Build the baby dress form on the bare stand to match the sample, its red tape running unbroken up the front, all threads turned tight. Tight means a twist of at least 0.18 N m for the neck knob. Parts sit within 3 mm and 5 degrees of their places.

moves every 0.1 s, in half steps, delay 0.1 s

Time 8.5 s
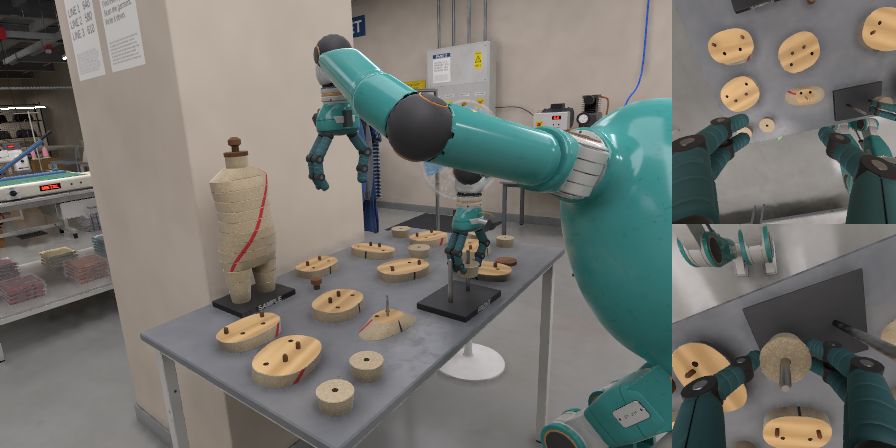C515 R575602509500600500414500449045t500469645i512530646m488532646e629539560 L499535471500600500586500552077t500547646i512454647m488454647e527510411

R500546500
R500526500
R500510500
hold
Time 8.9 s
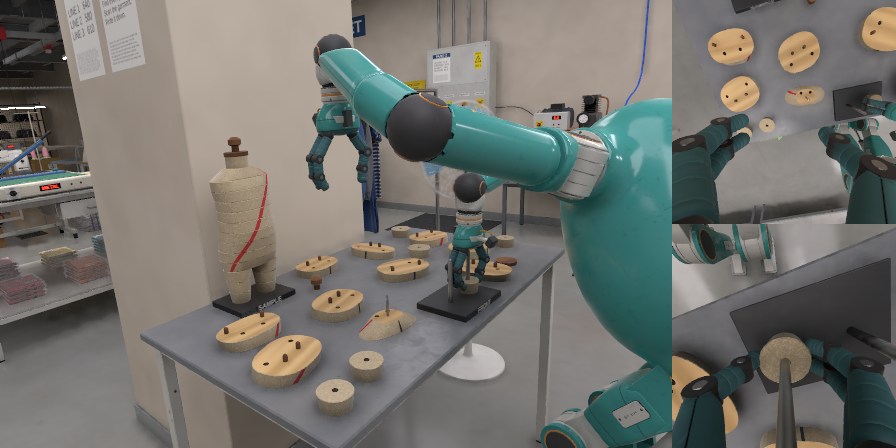C515 R575610509500600500414500449045t500468645i512530646m488532646e630544559 L499535471500600500586500552077t500547646i512454647m488454647e527510411

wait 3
R500500500t500508498i500494499m500494499
R500498500t500499500i500499500m500499500
Rt500499500i500501500m500501500
Rt500498500i500503500m500503500
Rt500497500i500504500m500504500
R501496502t500492500i500509500m500508500
R501482504t500491500i500510500m500508500
R499466513500502500500
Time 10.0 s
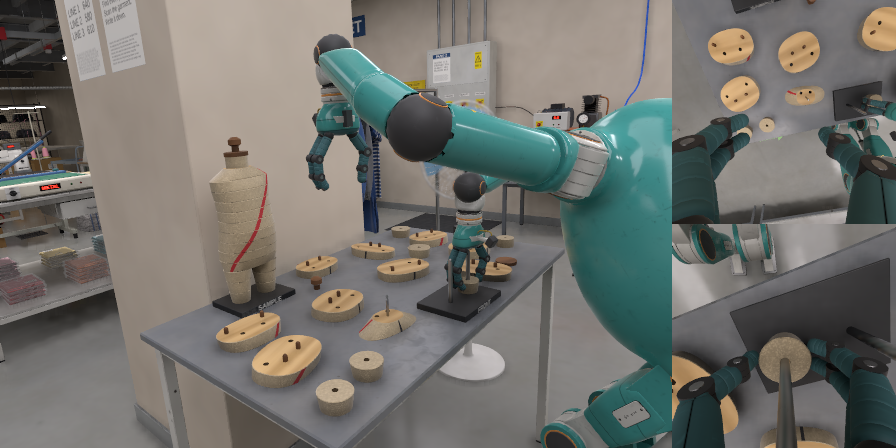C515 R575610509500600500414500449055t500463645i512535646m488536646e630544560 L499535471500600500586500552077t500547646i512454647m488454647e527510411

R502458545500506500500
R509460579500508500500
R522470607500510500500
R535484619500510500500e568484569
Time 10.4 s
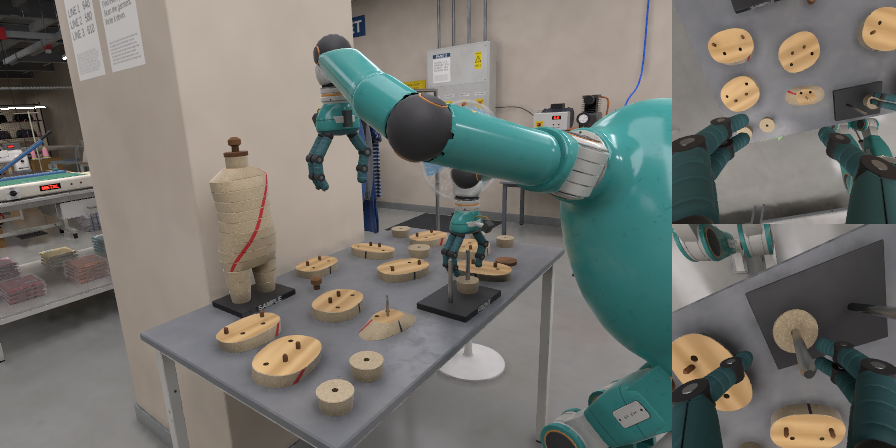C515 R575602519500600500412500452068t500457645i512542646m488542646e634540566 L498535471500600500586500552077t500547646i512454647m488454647e527510411

R543492624500508500500
R548496623500508500500
R549500622499508498500
R549500622500508497500
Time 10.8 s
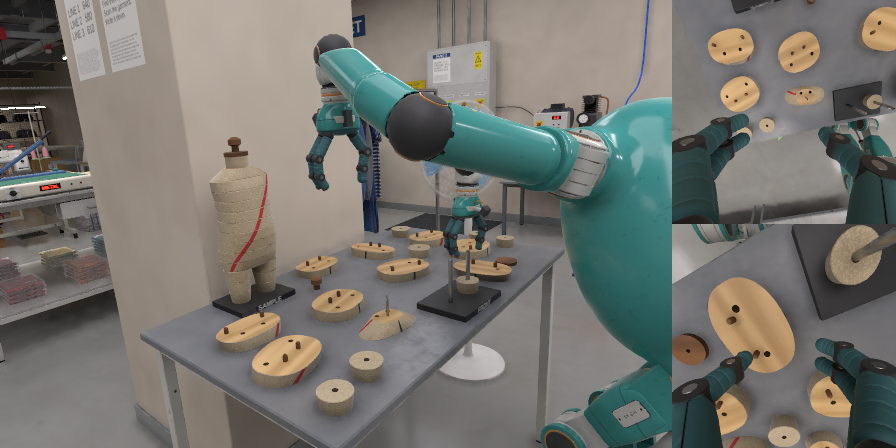C515 R584600545499600500409499458069t500456645i512542646m488542646e650538580 L499535471500600500586500552077t500547646i512454647m488454647e527510410

R549500622502506499500
R549498622500506500500e577488533
R552500622500508500500
R552500622502508499500
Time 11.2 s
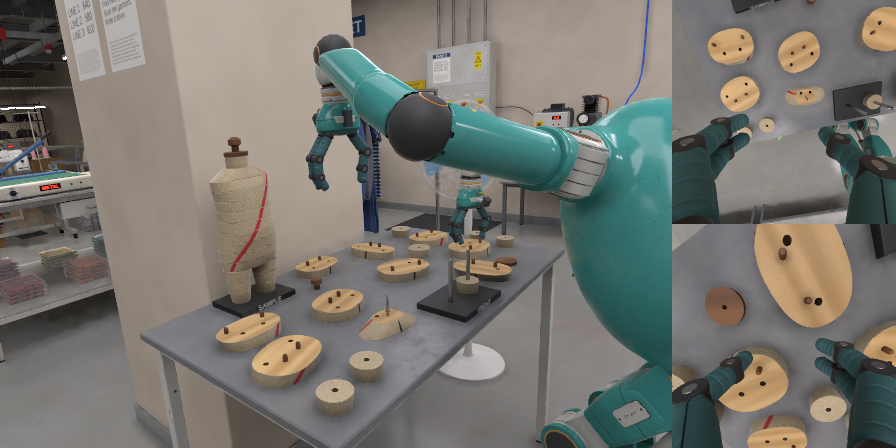C515 R595600571500600500407500463069t500456645i512542646m488542646e667537589 L499535471500600500586500552077t500547646i512454647m488454647e527510410

R549500622502506499500
R549502622500506500500
R551506621500508500500
R550510619500508500500e528496505
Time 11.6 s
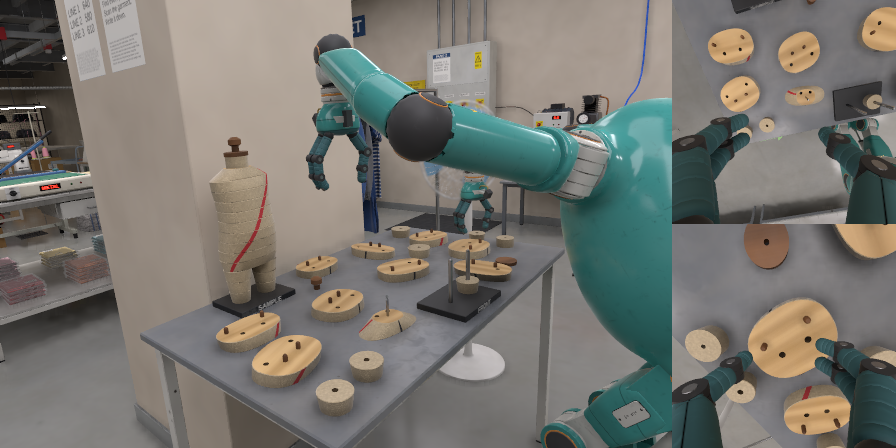C515 R606600597500600499405500468069t500456645i512542646m488542646e680536592 L499535471500600500586500552077t500547646i512454647m488454647e527510411

R543520606502506499500
R536528589502504499500
R525536556
R511532526
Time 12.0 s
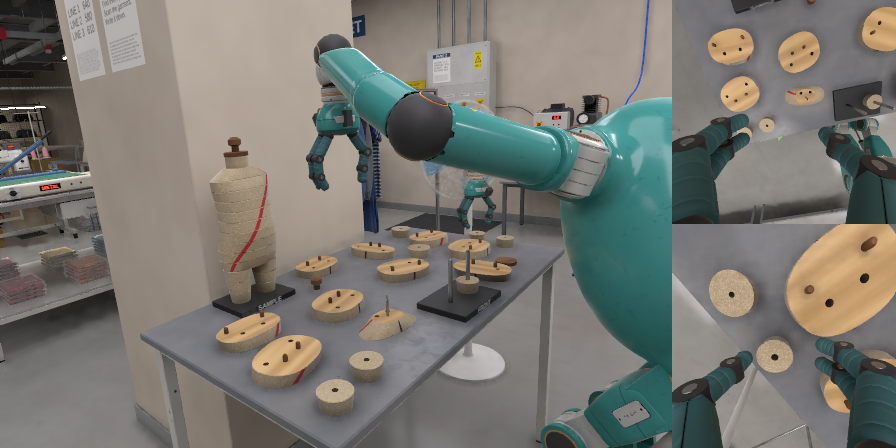C515 R615604620501600499404500472069t500456645i512542646m488542646e684537593 L499535471500600500586500552077t500547646i512454647m488454647e527510410

R503520508
R498506501501502502500
hold
R500500500
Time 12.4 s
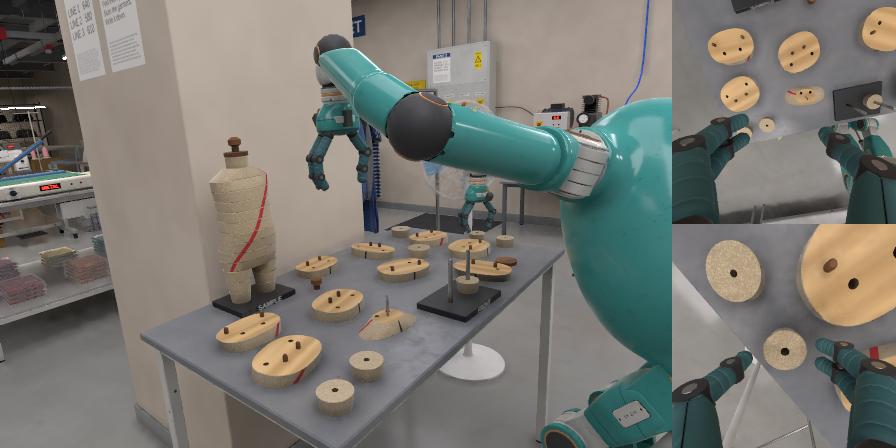C515 R617608623500600499404500473069t500456645i512542646m488542646e684540593 L499535471500600500586500552077t500547646i512454647m488454647e527510410

hold
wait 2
R500508500t500505500i500495500m500495500
R498516501
R498524501499498498500t500505500i500495500m500495500
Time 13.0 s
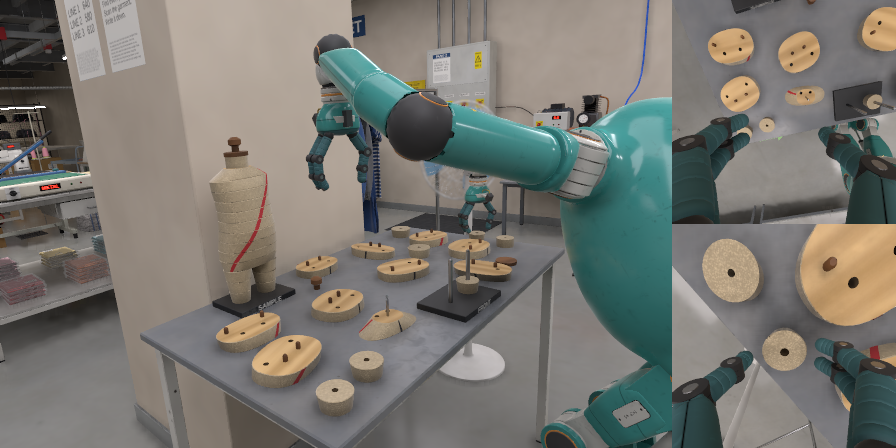C515 R617609623500600500404500473065t500458645i512540646m488540646e684540593 L499535471500600500586500552077t500547646i512454647m488454647e527510410

R501524502t500505500i500495500m500495500
R500520500t500505500i500495500m500495500
R500514500t500505500i500495500m500495500
Rt500505500i500495500m500495500
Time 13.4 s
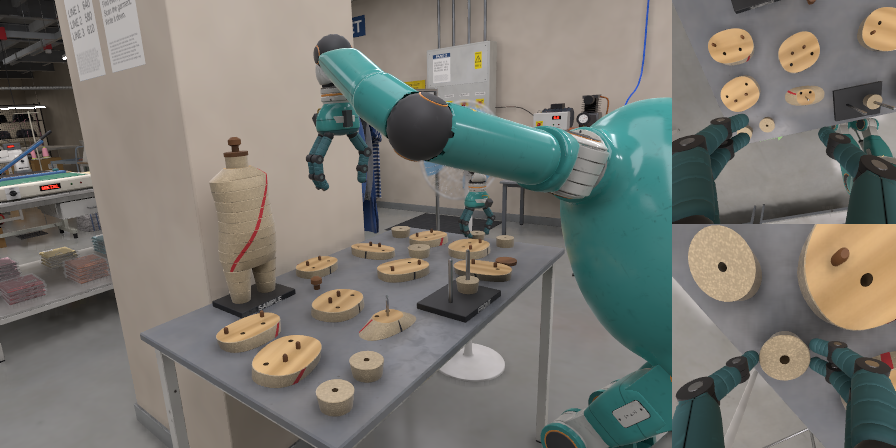C515 R617614623501600499404500472053t500464645i512535646m488535646e683543592 L499535471500600500586500552077t500547646i512454647m488454647e527510410

Rt500505500i500495500m500495500
Rt500499500i500495500m500501500
Rt500501500i500500501m500499500
Rt500507498i500496499m500495499
Rt500515497i500492498m500489498
Rt500518496i500488497m500487497
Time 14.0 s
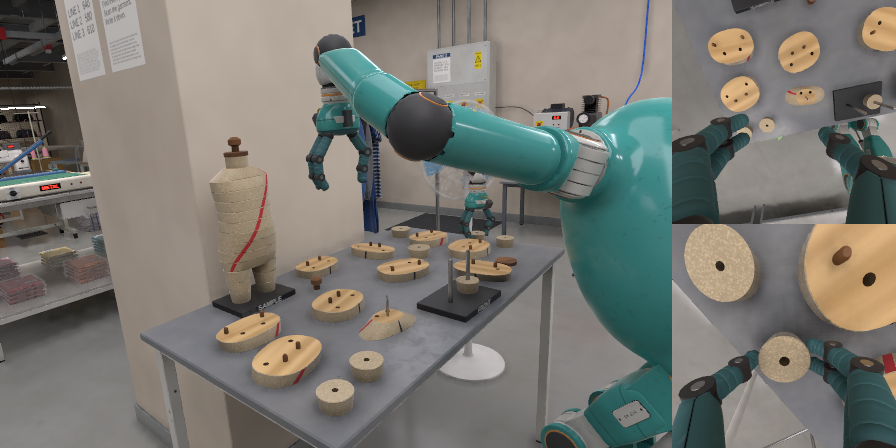C515 R617614623501600499404500472048t500466645i512531647m488533647e683543592 L499535471500600500586500552077t500547646i512454647m488454647e527510410

R500498500m500487497
R499484496i500487497m500486497
R498466484t500516496
R498448455
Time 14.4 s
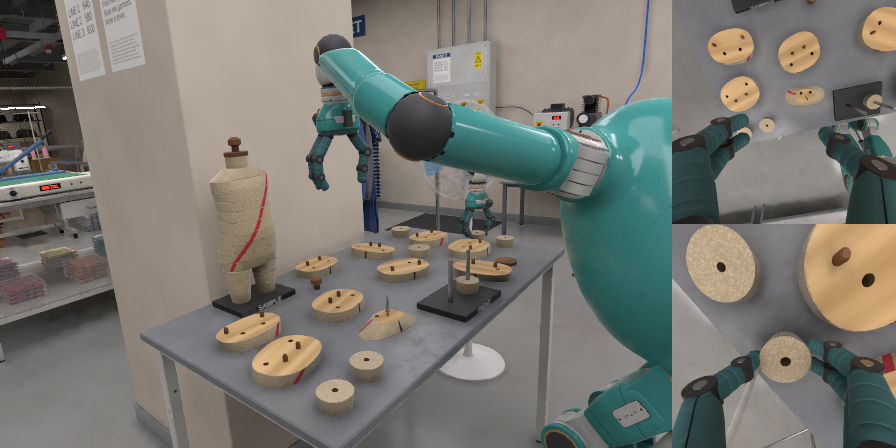C515 R617613623501600499404500472045t500469645i512531646m488532646e683542592 L499535471500600500586500552077t500547646i512454647m488454647e527510410

R496438425500498500500e529462506
R496440400e526462506
R496450387500498500500e520470503
R495456381499498498500
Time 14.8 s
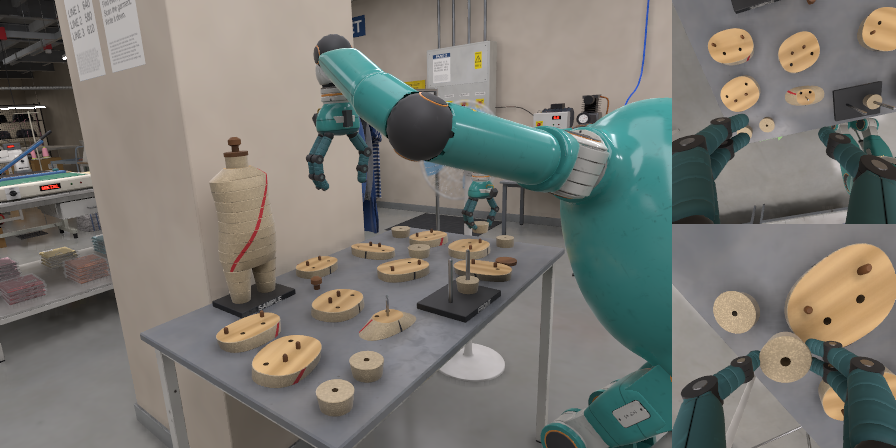C515 R616601609500600500404500471045t500469645i512531646m488532646e688535593 L499535471500600500586500552077t500547646i512454647m488454647e527510411

R493458380499498498500
R491460376
R492460378500496500500
R492460378
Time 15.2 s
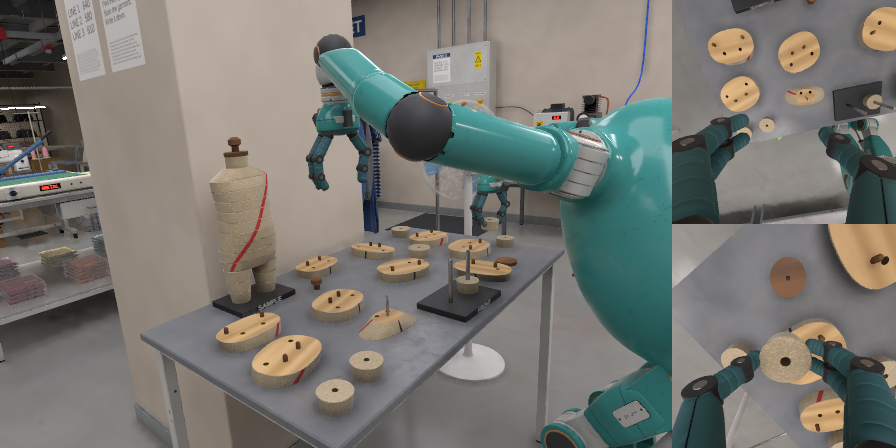C515 R615592583501600500405501470045t500469645i512531646m488532646e688531593 L499535471500600500586500552077t500547646i512454647m488454647e527510411

R492462378497496500500e454478493
R493462380e443474489
R495464381
R495466393499498498500
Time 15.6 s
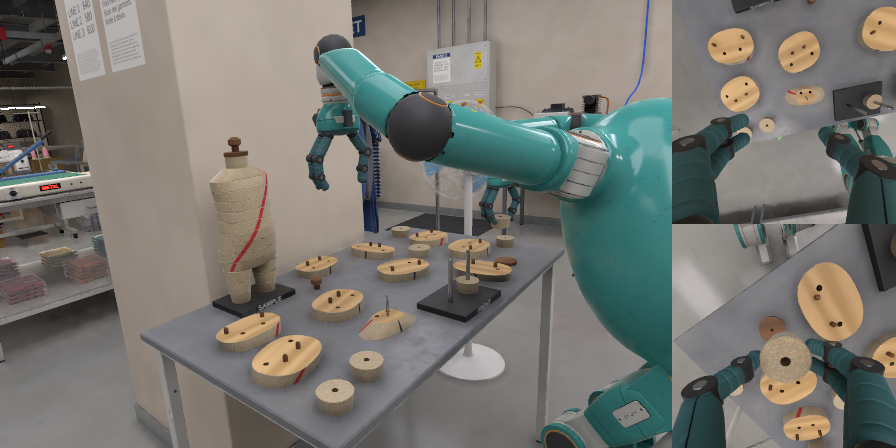C515 R613584557500600500405501468045t500469645i512531646m488532646e679527592 L499535471500600500586500552077t500547646i512454647m488454647e527510411

R495470410
R497478433498498501500
R498486455498498501500
R498494477
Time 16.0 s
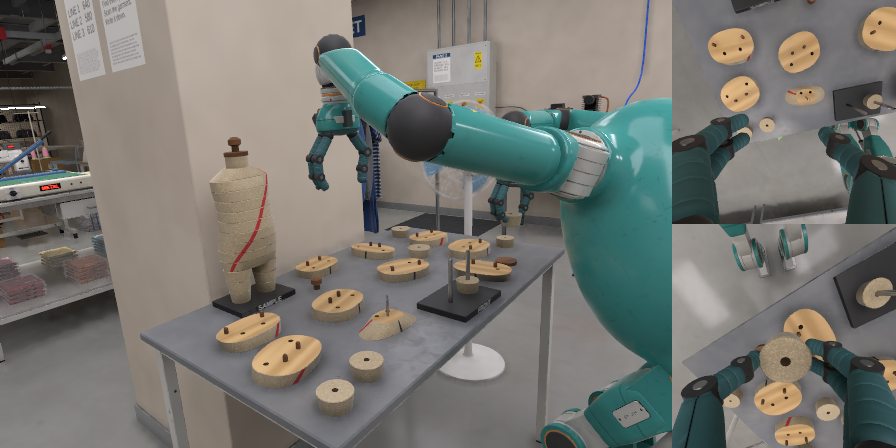C515 R612577538501600500406501467045t500469645i512531646m488532646e666523588 L498535471500600500586500552077t500547646i512454647m488454647e527510411

hold
R500500500
hold
hold
B500500503
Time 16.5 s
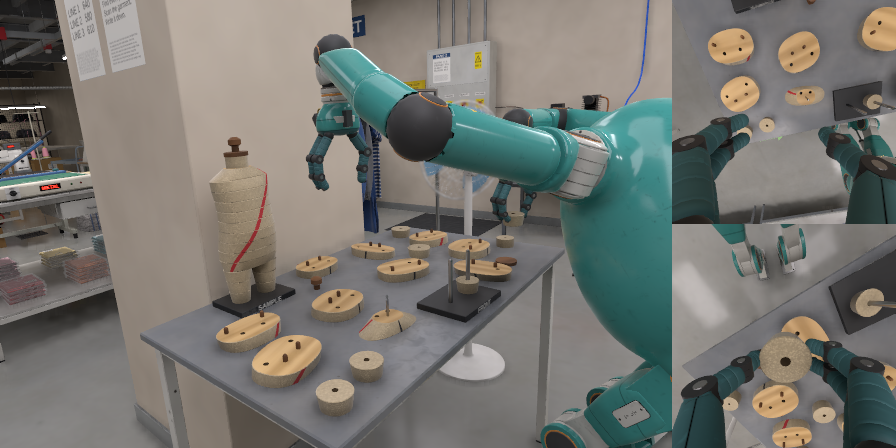C515 R612576535501600500406500466045t500469645i512531646m488532646e664523587 L499535471500600500586500552077t500547646i512454647m488454647e527510411

B502501511
B504502523
B506503536
B508503547
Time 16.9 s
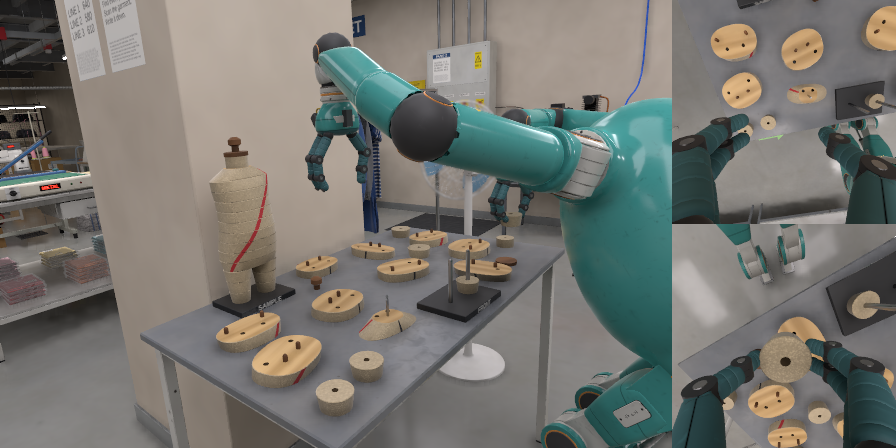C515 R609576534500600500407500463045t500469645i512531646m488532646e660523588 L498535466500600500584500555077t500547646i512454647m488454647e528510407

B509504557
B511505565
B512506571
B512506575
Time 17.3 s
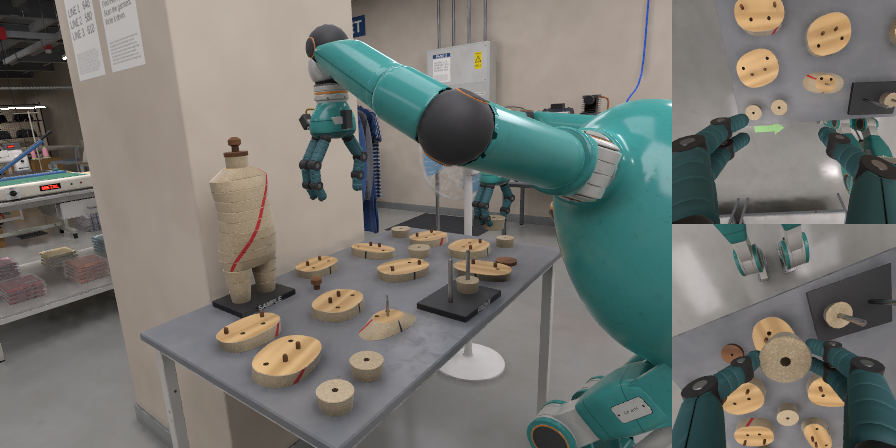C515 R595576528501600500414500448045t500469645i512531646m488532646e636523590 L496535443500600500574500567077t500547646i512454647m488454647e535510389

B512507578
B512507578
B512506575
B511505571
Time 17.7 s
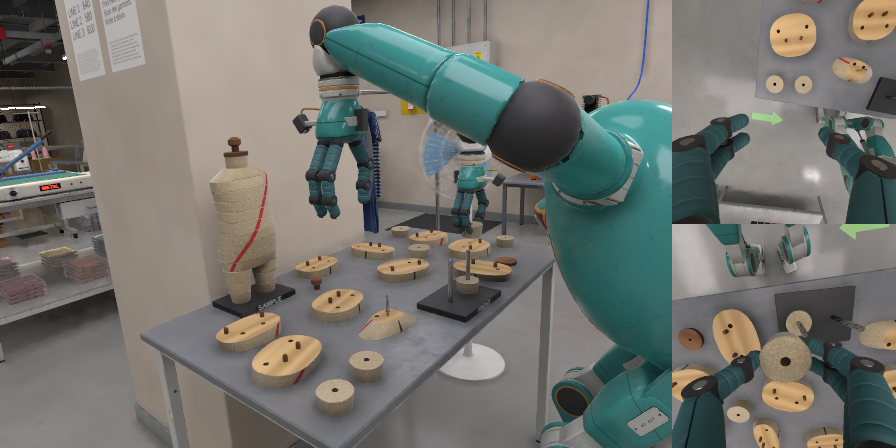C515 R577576515501600500429501430045t500469645i512531646m488532646e602523585 L500535410500600500556500583077t500547646i512454647m488454647e550510366

B511505565
B509504557
B508504547
B506503536
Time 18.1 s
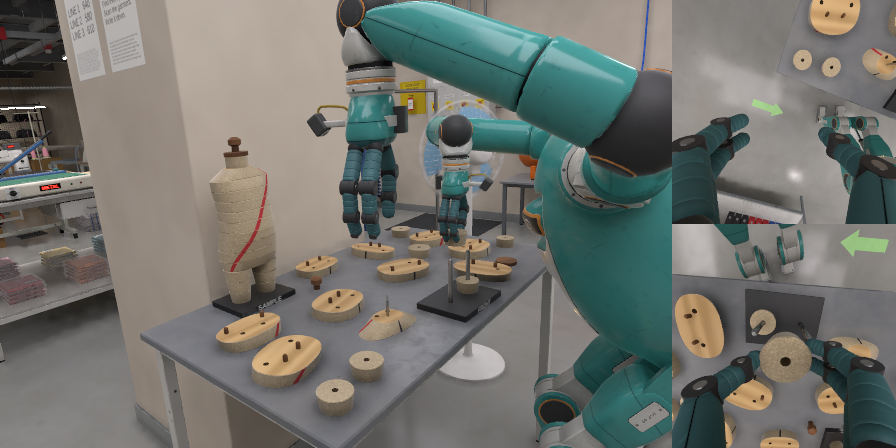C515 R564577501501600500444501417045t500469645i512531646m488532646e576523575 L509535383500600500539500592077t500547646i512454647m488454647e567510351

B504502524
B502501512
hold
hold
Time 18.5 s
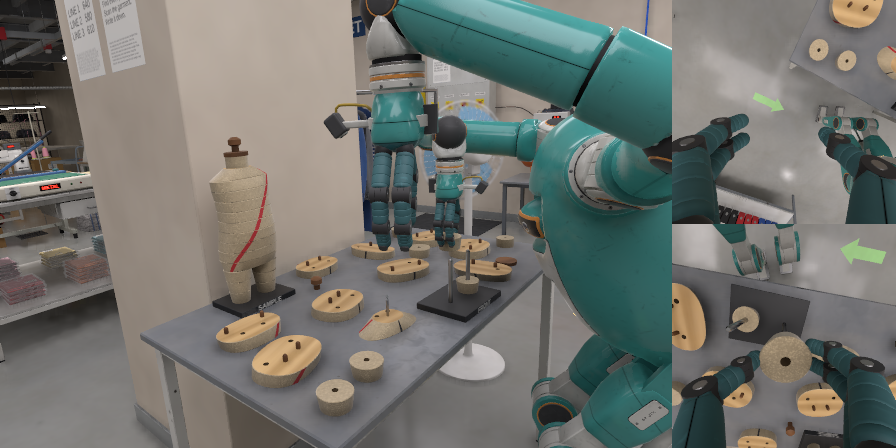C515 R559577495501600500450501413045t500469645i512531646m488532646e565523569 L514535373500600500532500595077t500547646i512454647m488454647e575510345

hold
hold
R502512500
R504524500502500502500
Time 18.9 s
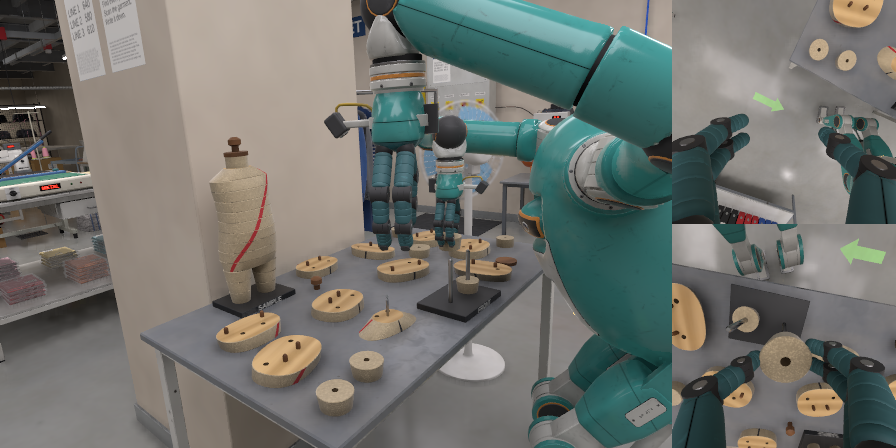C515 R559576495500600500450500413045t500469645i512531646m488532646e565523569 L514535373500600500532500595077t500547646i512454647m488454647e574510345

R504528500
R504526500502500502500
R502522500
R500524500
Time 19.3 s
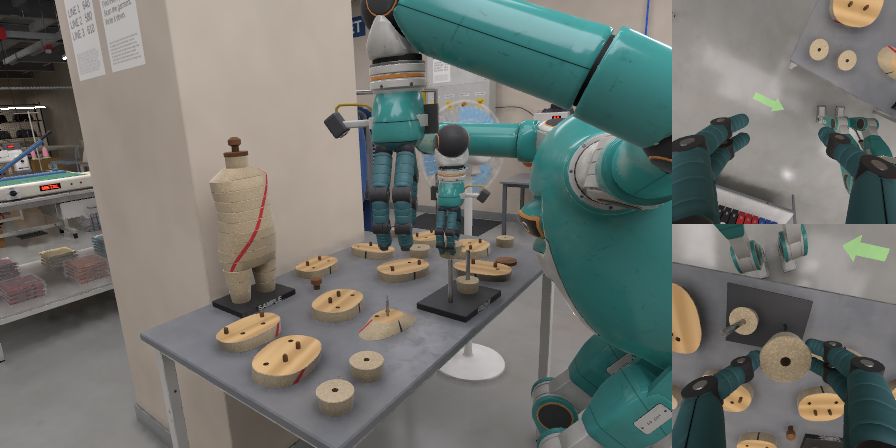C515 R560582495499600501450501413045t500469645i512531646m488532646e565526569 L514535373500600500532500595077t500547646i512454647m488454647e574510345

R500538500
R500558500
R500576502
R500584500
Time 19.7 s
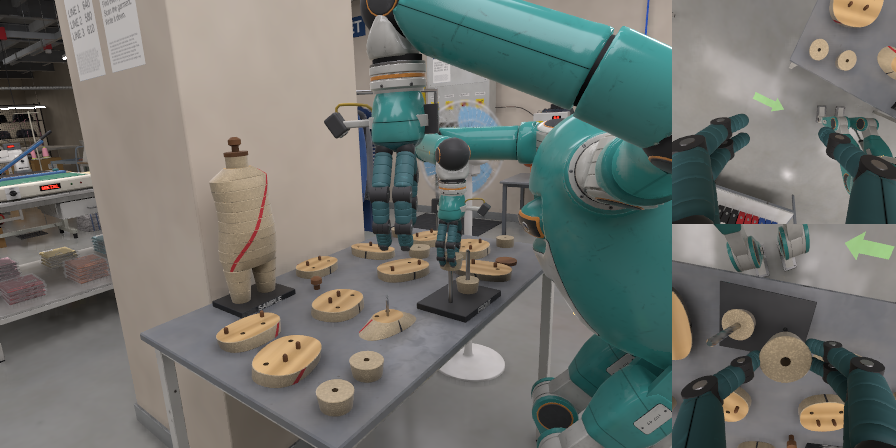C515 R560590495499600502450501413045t500469645i512531646m488532646e565531569 L514535373500600500532500595077t500547646i512454647m488454647e574510345

R500580500
R500568500
R500546500
R500526500
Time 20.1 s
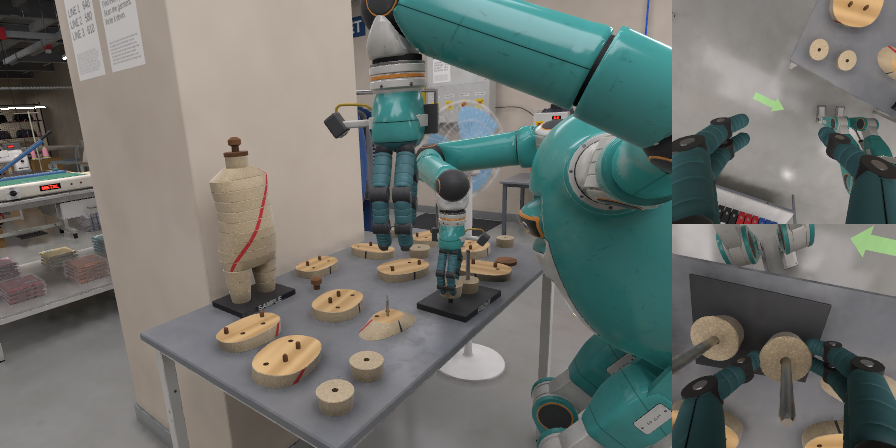C515 R560607495499600502450501413045t500469645i512531646m488532646e565542569 L514535373500600500532500595077t500547646i512454647m488454647e574510345

R500512500
hold
hold
hold
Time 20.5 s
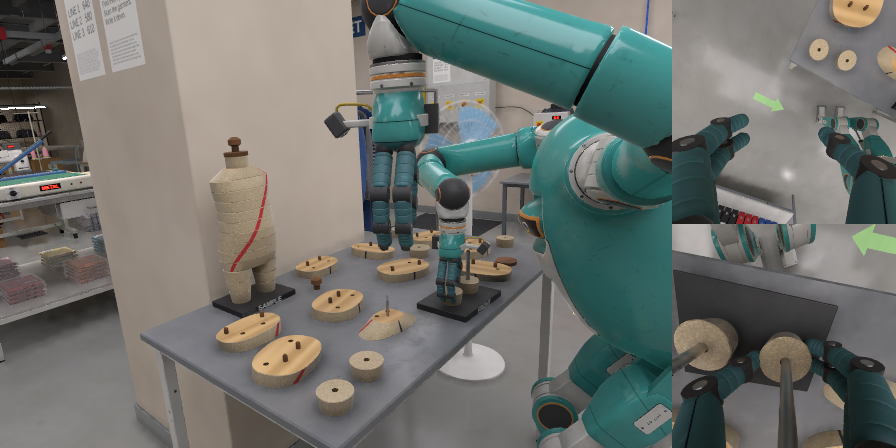C515 R560610495499600501450501413045t500469645i512530646m488532646e566544569 L514535373500600500532500595077t500547646i512454647m488454647e574510345

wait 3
L498502502
L497504506500502500500
L497506508
L497506508502502498500
L495508510502504498500e488508503
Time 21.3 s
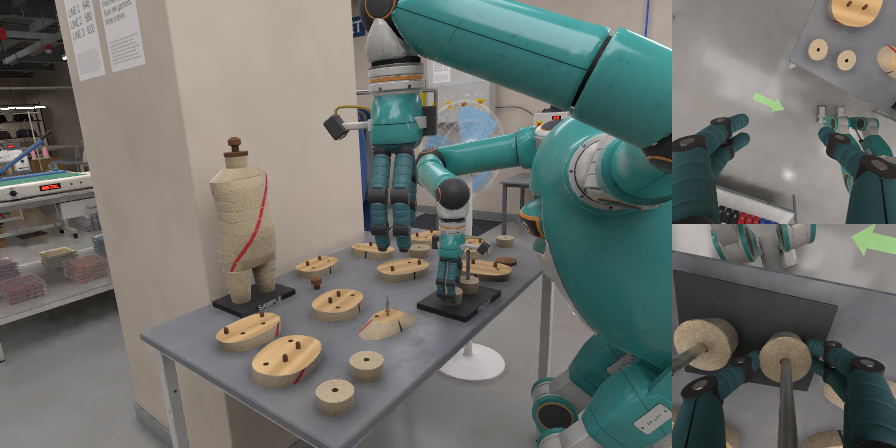C515 R560610495499600501450501413045t500469645i512530646m488532646e566544569 L514536374500600500533500594077t500547646i512454647m488454647e574510345

R500502500500500500500 L495510512500504498500e488510503
L493508513500504498500e488506505
L495510516500504498500e488504505
L492510517502506498500e488504505
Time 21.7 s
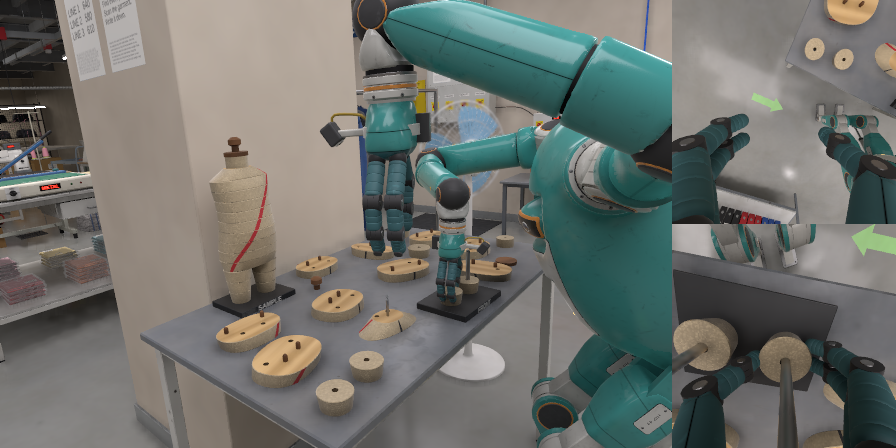C515 R560610495499600501450500413045t500469645i512530646m488532646e566544569 L513538376502600501535499594077t500547646i512454647m488454647e572511346

L492510519502506498500e488504505
L492510519500506498500e485504507
L492508521498506500500e485502507
L492508521498506498500e485504507
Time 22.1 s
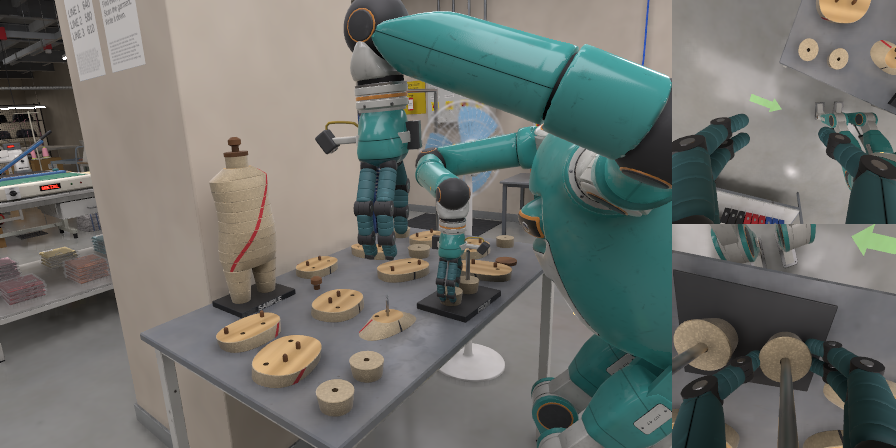C515 R560610495499600501450501413045t500469645i512530646m488532646e566544569 L511540380503600501539498592077t500547646i512454647m488454647e569512347

L492506521498506498500e485498509
L492506521498506498500e487496509
L492504519498506500500e487496509
L492502519498506500500e487494509
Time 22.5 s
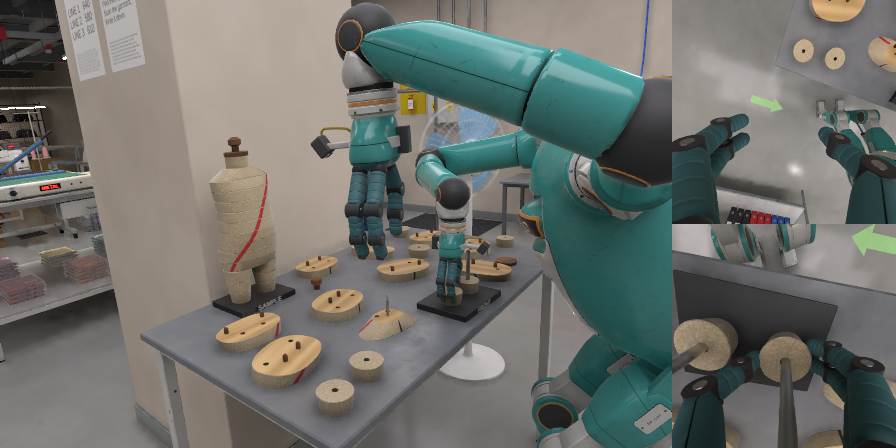C515 R560610495499600501450501413045t500469645i512530646m488532646e566544569 L509542385505600500543498590077t500547646i512454647m488454647e565512349

L492500517496506500500e487492511
L492498517496506502500
L493496515496504502500
L495494512496502502500
